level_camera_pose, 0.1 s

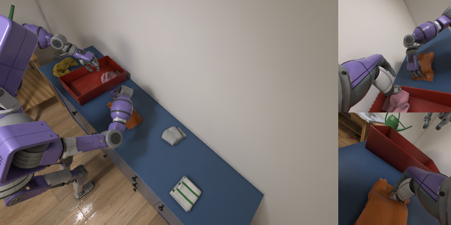R -213 983 682, -1 100 0, -71 -1 70, 0, tips 14 37 126, 16 53 126, 6 43 71, -10 41 63. L -341 797 778, 31 95 -3, -95 31 8, 18, tips 15 -24 124, 15 -70 126, 6 -43 75, -10 -40 66. Base. Camera 1000, 14 83 53, 99 -16 0
R447746421499600500429499570000t500500500i500500500m500500500r500500500 L415699445531595497405531508018t500500500i500500500m500500500r500500500 B500500500

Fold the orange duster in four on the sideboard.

R447747421499600500429499570000t501515496i502487496m500500498r500500498 L415699445531595497405531508017m500500499
